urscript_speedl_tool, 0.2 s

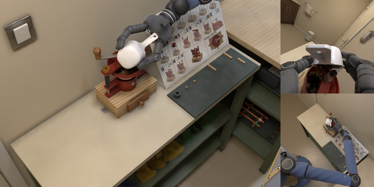R -24 830 847, -65 27 -71, -71 -54 45, 73, tips 0 -45 177, 15 47 179, -15 52 178. Base. Camera 1095, 0 78 63, 100 0 0

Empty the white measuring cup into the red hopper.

speedl(in_tool([0.014, 0.015, -0.022, -0.34, 0.18, 0.25]), a=5)
rq_move(158)
set_thumb([0.000, 0.000, 0.000])
set_index([0.000, 0.000, 0.000])
set_middle([0.000, 0.000, 0.000])
set_base([0.000, 0.000, 0.00])
